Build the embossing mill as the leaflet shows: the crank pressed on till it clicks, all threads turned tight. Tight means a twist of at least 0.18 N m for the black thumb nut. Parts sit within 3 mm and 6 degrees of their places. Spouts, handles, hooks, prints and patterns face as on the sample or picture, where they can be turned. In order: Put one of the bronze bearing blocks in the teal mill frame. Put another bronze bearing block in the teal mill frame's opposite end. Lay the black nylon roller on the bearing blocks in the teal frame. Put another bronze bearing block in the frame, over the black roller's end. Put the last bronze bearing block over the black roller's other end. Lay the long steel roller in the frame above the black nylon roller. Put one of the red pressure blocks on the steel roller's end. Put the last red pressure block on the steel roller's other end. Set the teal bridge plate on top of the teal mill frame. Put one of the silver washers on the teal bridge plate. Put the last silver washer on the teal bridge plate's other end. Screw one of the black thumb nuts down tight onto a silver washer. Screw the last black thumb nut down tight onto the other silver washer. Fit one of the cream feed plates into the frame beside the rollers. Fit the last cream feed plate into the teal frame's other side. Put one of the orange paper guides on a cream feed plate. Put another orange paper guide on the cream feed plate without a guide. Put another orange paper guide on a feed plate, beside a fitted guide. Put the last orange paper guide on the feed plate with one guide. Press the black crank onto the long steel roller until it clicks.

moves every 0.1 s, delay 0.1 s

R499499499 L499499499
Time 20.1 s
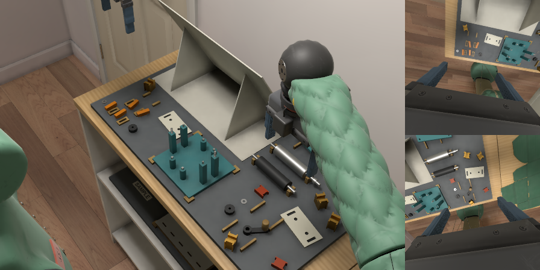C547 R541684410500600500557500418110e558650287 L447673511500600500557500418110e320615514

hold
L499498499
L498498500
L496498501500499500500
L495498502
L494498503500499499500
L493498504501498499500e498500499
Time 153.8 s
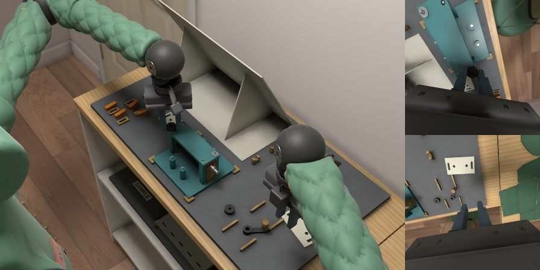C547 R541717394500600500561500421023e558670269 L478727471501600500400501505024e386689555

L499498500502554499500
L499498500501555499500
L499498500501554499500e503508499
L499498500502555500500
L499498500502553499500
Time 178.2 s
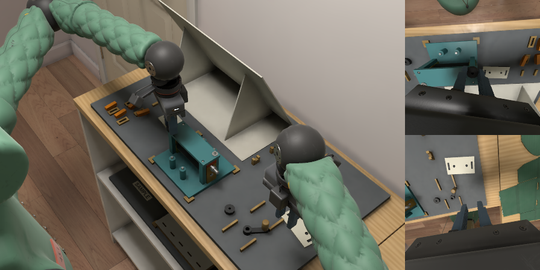C547 R541717394500600500561500421023e558670270 L478728471502600500470500595024e387694555

L500498500501530499500e500503501
L500498500501530499500
L500498500502530499500
L500498500502530499500
L500498500502530499500
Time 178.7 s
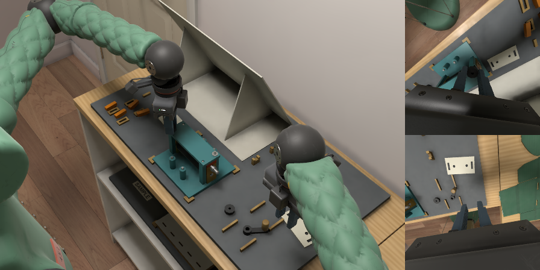C547 R541717394500600500561500421023e558670270 L478728471502600499524500597024e387696556

L500498500502528499500
L500498500502518499500
hold
hold
hold
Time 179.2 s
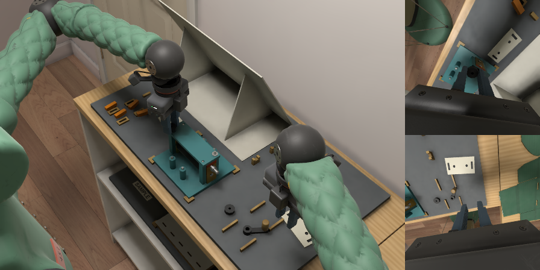C547 R541717394500600500561500421023e558670270 L478728471501600499553500585024e388699556

L500498500502500498510
L500498500502500498508
hold
hold
L499500499501489500500e502497500
L498500500500468500500
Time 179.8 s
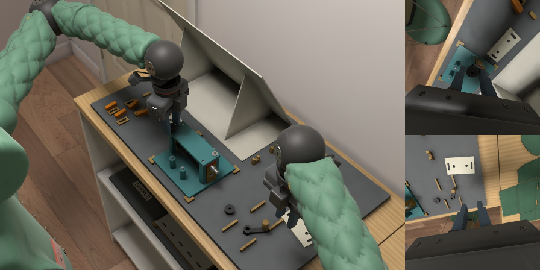C547 R541717394500600500561500421023e558670270 L479727471502600500552498585032e388698555

L499499500499452500500
L499498500499447499500e498496501
L499498500499447499500
L498498500499445500500
L499499499498445500500e501495499
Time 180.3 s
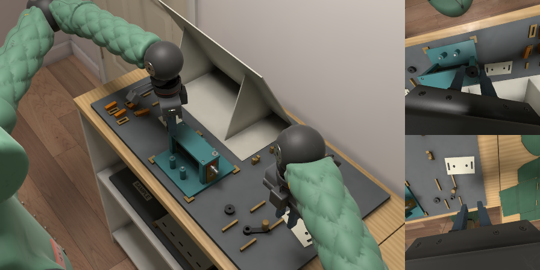C547 R541717394500600500561500421023e558670270 L478728471502600501459500591032e387695556

L499499500499446499500
L499499500499446499500
L499498500499446500500e499495501
L499498500498445500500
L499498500499445500500
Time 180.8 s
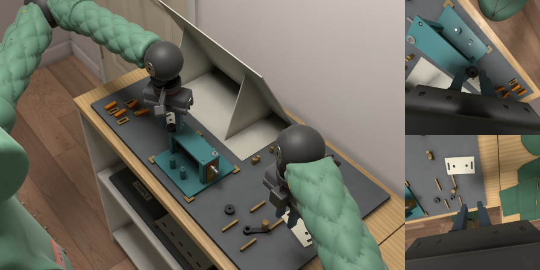C547 R541717394500600500561500421023e558670270 L479728471502600501403502526032e386692555

L499499499499446500500e501495500
L499499499499447500500
L499499500499446499500
L499499500499445499500e499495500
L498498500499457500500
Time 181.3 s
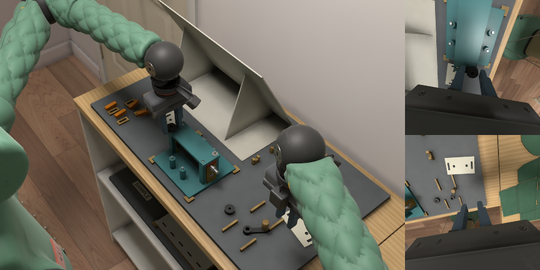C547 R541717394500600500561500421023e558670270 L479728471503600501425503434032e386688555

L498499500499479500500
L499499500
hold
hold
L499498499500500500468
hold
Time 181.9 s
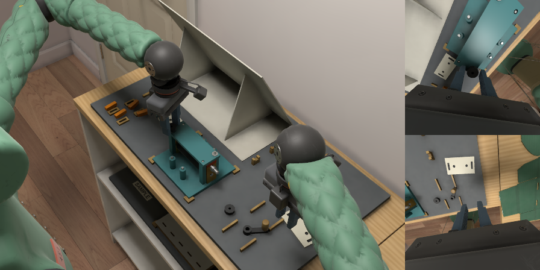C547 R541717394500600500561500421023e558670270 L478728471502600501447502415032e385686555

hold
L499499500
L499499500500507500500
L499499500500519500500
L499499500501528500500
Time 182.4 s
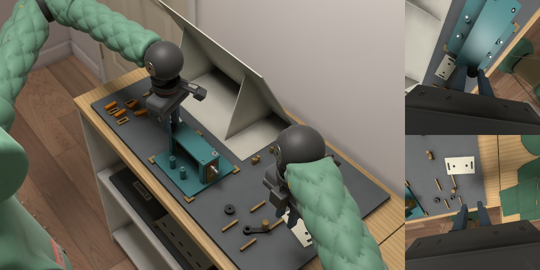C547 R541717394500600500561500421023e558670270 L478727471502600500441502419024e385687555

L499499500501531500500e503505500
L499499500501527500500
L499499500501519500500
L499499500501513500500
L499499500501511500500
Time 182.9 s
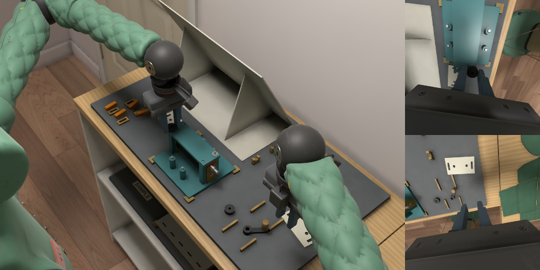C547 R541717394500600500561500421023e558670270 L478728471502600500413502452024e385689555

L499499500501510500500
L499499500501510500500
L499499500501511499500
L499499500502511499500e502500500
L499499500502511499500
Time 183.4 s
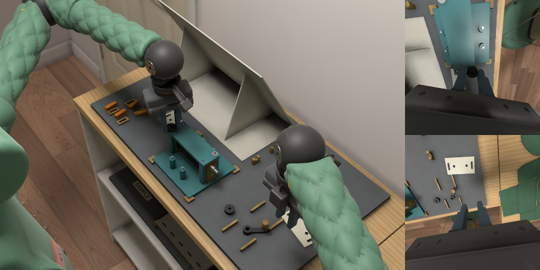C547 R541717394500600500561500421023e558670270 L478728471502600499405502469024e385690555

L499499500502511499500
L499499500501510499500
L499499500501510499500
L499499500501511499500
L499499500501511499500
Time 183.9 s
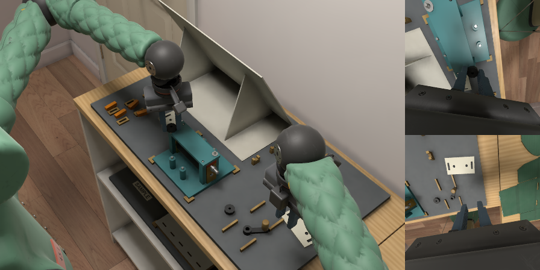C547 R541717394500600500561500421023e558670270 L478728471502600500401502486024e386690555

L499499500501511499500
L499499500501511499500
L499499500501511499500
L499499500501511499500
L499499500501511499500
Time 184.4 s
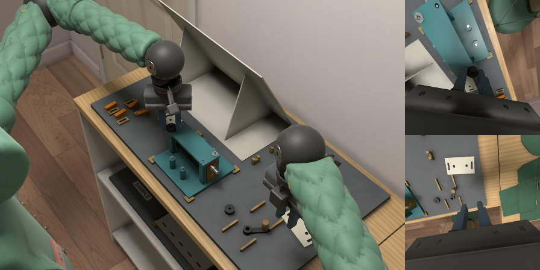C547 R541717394500600500561500421023e558670270 L478728471501600499400501506024e386691555

L499499500501510498500e501499499
L499499500501511498500
L499499500501511499500
L499499500501511499500
L499499500501511499500
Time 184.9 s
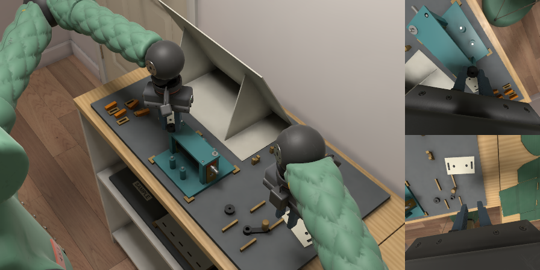C547 R541717394500600500561500421023e558670270 L478728471501600500403501523024e386691555

L499499500501511499500
L499499500501511499500
L499499500501511499500
L499499500501511499500
L499499500501511499500
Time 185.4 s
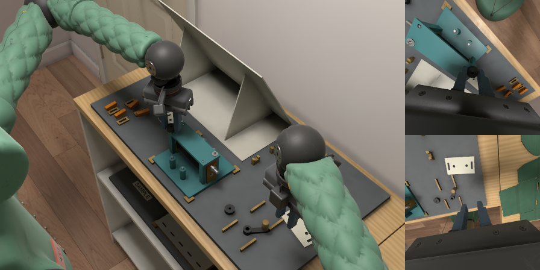C547 R541717394500600500561500421023e558670270 L478728471501600500410501543024e386692555

L499499500501511499500
L499499500501511499500
L499499500501511499500
L499499500500499500500
hold
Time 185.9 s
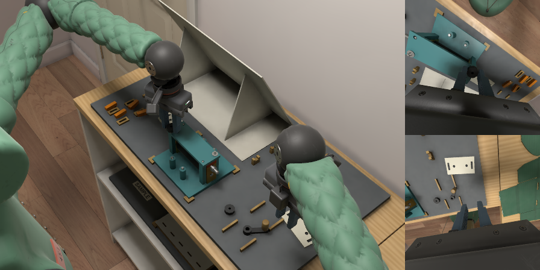C547 R541717394500600500561500421023e558670270 L478728471502600500417501556024e387693555

hold
hold
hold
L499499500500509500500
L499499500500516500500
L499499500500513500500
